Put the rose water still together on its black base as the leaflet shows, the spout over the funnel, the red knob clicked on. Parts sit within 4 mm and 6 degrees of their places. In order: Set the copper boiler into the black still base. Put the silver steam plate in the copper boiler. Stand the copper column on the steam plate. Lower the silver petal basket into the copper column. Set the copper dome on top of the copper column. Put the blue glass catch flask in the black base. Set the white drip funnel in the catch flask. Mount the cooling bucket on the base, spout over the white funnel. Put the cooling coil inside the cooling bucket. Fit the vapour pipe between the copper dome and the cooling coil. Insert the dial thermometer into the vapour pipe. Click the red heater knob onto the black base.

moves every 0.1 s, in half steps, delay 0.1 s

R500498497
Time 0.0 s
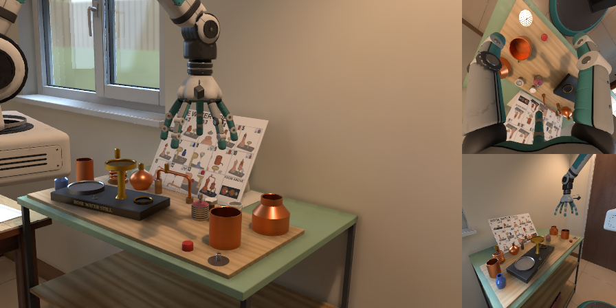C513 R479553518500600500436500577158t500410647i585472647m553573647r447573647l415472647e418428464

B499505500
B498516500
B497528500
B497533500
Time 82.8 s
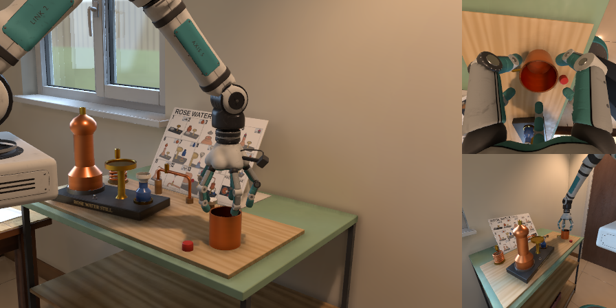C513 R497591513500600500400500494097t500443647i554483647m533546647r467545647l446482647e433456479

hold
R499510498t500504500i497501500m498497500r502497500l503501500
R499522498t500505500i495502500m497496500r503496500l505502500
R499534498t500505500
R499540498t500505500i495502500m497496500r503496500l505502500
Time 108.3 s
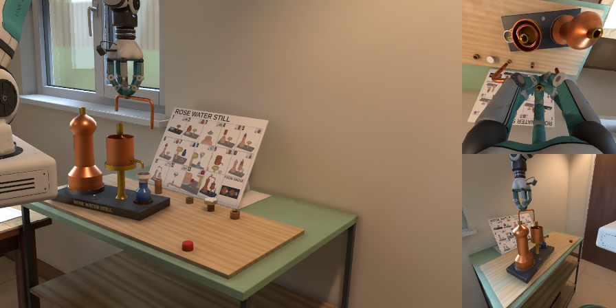C513 R417532593500600500490500599009t500489647i512496646m508511646r493510647l489496646e393447495

R419464469498494501500
R428480474
R448500479
R467514486t500510494i490502495m493492494r509487491l509505494
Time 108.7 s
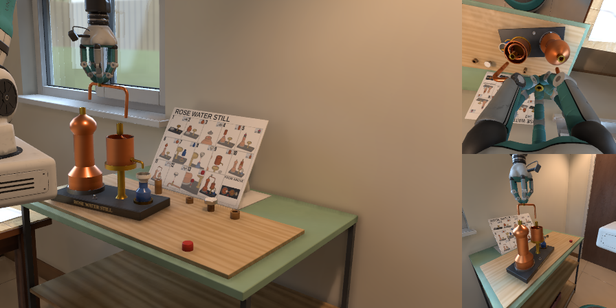C513 R400524587501600500486500599009t500488647i512496646m508511646r493510647l489496647e387442487

R485514492501498502500t500508495i492501496m495494495r508489492l507504495
R495508497
hold
Ri492502496m494494496r507489492
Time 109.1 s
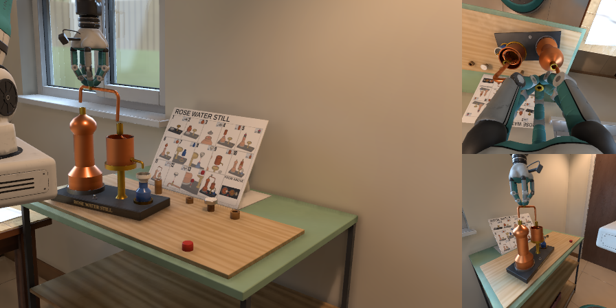C513 R395527585500600501485499599010t500488647i513496646m509511646r493510647l488496646e386442485

hold
hold
R499500496499502498500
R499504496498502494500
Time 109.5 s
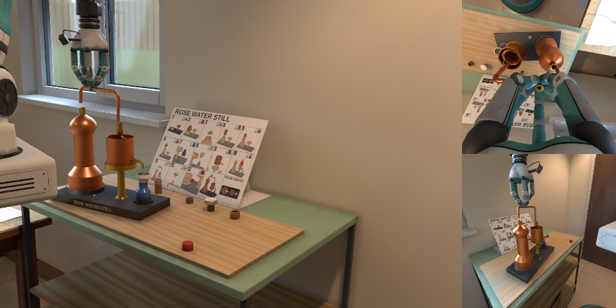C513 R395527585500600500485500599010t500488647i513496647m509511646r493511647l488496646e386442486

R499508498497502490500
R500508497498502488500
R500508497498502491500
R499508496499502496500t501509495m495494496l507503496
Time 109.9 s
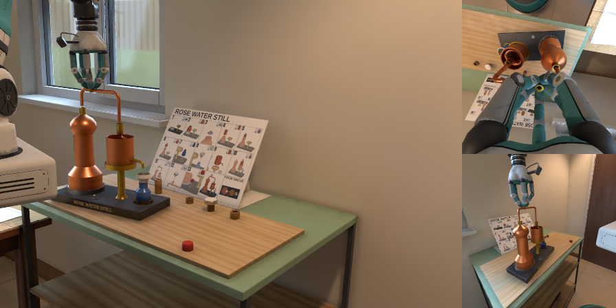C513 R395529585506600498487502599010t500488647i513496647m509511646r493511647l488496646e385442487

R499508496
R500508497
R500508497
R500508497
